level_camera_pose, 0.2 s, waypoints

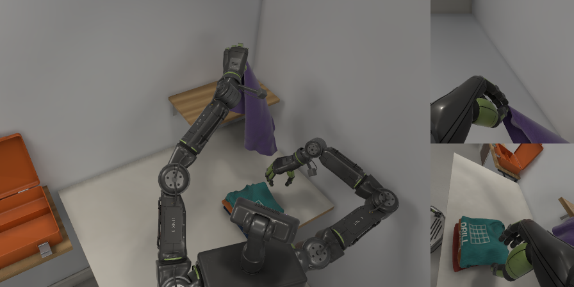R 312 1205 1026, 1 100 0, -100 1 6, 46, tips 14 17 125, 21 77 125, 4 77 125, -13 78 122, -28 80 109. L 126 728 1169, 17 47 87, -9 88 -46, 0, tips 16 -45 121, 21 -58 125, 5 -58 124, -13 -54 122, -28 -56 109. Base. Camera 1429, 3 70 72, 100 -5 0
R578801506501600500400501506046t500500500i500500500m500500500r500500500l500500500 L532682542517547587491588454000t500500500i500500500m500500500r500500500l500500500 B500500500

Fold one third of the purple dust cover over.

Ri500499500m500499500l500499500 Lt501491496i499509497m499501499 B472533561
